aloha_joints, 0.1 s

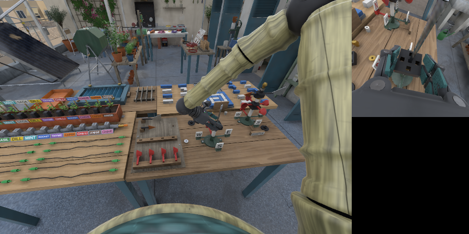R joints 130 10 31 115 -82 -85 -18, 662 -223 164, 10 -80 -60, -99 -12 -1, 58. Torso joints 607. Base. Camera 134 0 677, 75 0 -66, 1 -100 0
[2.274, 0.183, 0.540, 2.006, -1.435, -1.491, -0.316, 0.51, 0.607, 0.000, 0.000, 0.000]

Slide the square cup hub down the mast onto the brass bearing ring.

[2.272, 0.181, 0.540, 2.005, -1.434, -1.491, -0.315, 0.64, 0.607, 0.000, 0.000, 0.000]
